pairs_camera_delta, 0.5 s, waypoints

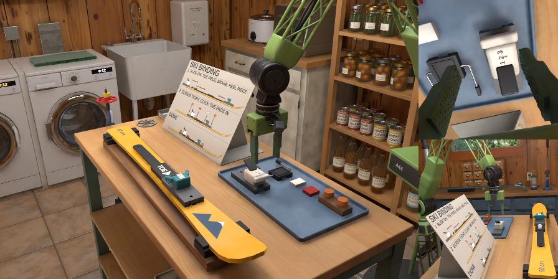R 162 54 1163, 2 92 40, -86 21 -46, 68. Base. Camera 1487, -2 -91 -40

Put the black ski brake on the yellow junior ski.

position x=+68 y=+29 z=+75 rotation rx=+0.3 ry=+0.5 rz=+0.0 | base forward=+0 left=+0 turn_left=+0.0
